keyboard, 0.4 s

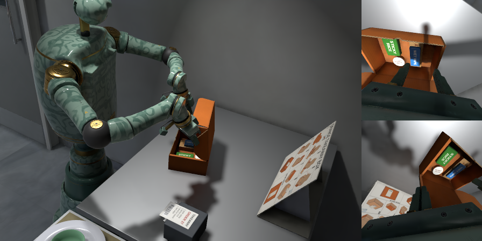R 104 786 1080, 43 88 21, -52 6 85, 3. L 87 842 1317, 31 94 -11, 31 1 95, 60. Base. Camera 980, 3 54 84, 100 -6 0

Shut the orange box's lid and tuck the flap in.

L> d21 r22 w57 k2 e17 l5
